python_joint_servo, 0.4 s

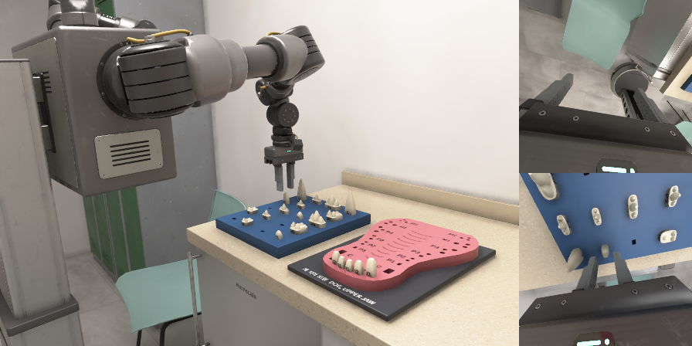R joints 98 -6 -116 68 -68 17 79, 570 -6 83, 0 0 -100, -100 7 0, 29. L joints -23 130 19 118 -63 27 140, 413 457 268, 0 0 -100, 0 -100 0, 110. Torso joints 812. Base. Camera -233 -853 400, 62 75 -23, 76 -65 -5
right.servo_j([1.707, -0.104, -2.024, 1.188, -1.186, 0.297, 1.384])
right.gripper.move(0.029)
left.servo_j([-0.397, 2.272, 0.331, 2.063, -1.102, 0.478, 2.437])
left.gripper.move(0.110)
torso.move(0.812)
base.move(0.000, 0.000, 0.000)

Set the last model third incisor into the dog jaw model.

right.servo_j([1.632, -0.117, -2.053, 1.143, -1.146, 0.251, 1.364])
